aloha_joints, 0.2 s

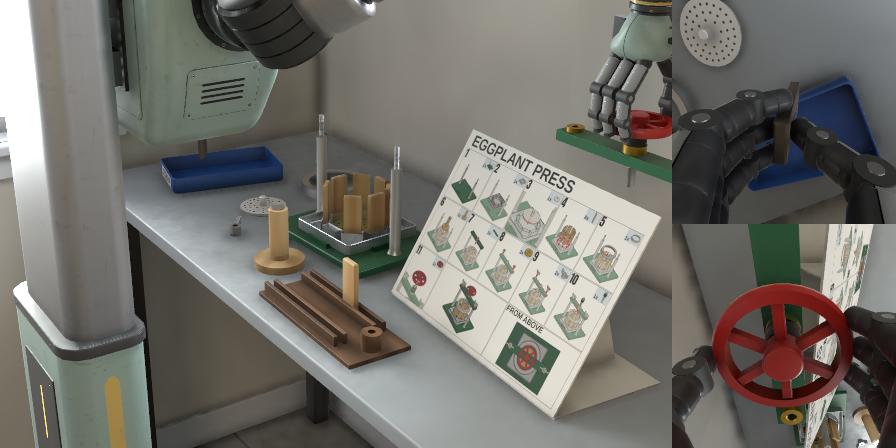R joints 129 38 -134 88 -73 30 -46, 582 -321 364, 0 0 -100, -100 0 0, 93, tips 0 -57 145, 23 48 147, 0 54 146, -23 50 147. L joints 105 100 -118 98 -71 3 43, 355 586 163, 12 -12 -98, -70 69 -17, 4, tips 0 12 145, 23 -4 145, 0 -10 147, -23 -7 146. Torso joints 841. Base. Camera -488 -1219 780, 50 77 -39, 84 -54 0
[1.835, 1.750, -2.053, 1.707, -1.235, 0.052, 0.754, 0.04, 0.000, 0.012, 0.145, 0.023, -0.004, 0.145, 0.000, -0.010, 0.147, -0.023, -0.007, 0.146, 2.246, 0.658, -2.333, 1.542, -1.275, 0.528, -0.808, 0.74, 0.000, -0.057, 0.145, 0.023, 0.048, 0.147, 0.000, 0.054, 0.146, -0.023, 0.050, 0.147, 0.841, 0.000, 0.000, 0.000]

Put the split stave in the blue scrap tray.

[1.840, 1.756, -2.052, 1.570, -1.222, 0.059, 0.904, 0.00, 0.000, 0.006, 0.142, 0.023, -0.003, 0.145, 0.000, -0.001, 0.143, -0.023, -0.004, 0.145, 2.254, 0.657, -2.332, 1.542, -1.281, 0.533, -0.810, 0.62, 0.000, -0.019, 0.141, 0.023, 0.028, 0.145, 0.000, 0.033, 0.146, -0.023, 0.030, 0.146, 0.841, 0.000, 0.000, 0.000]
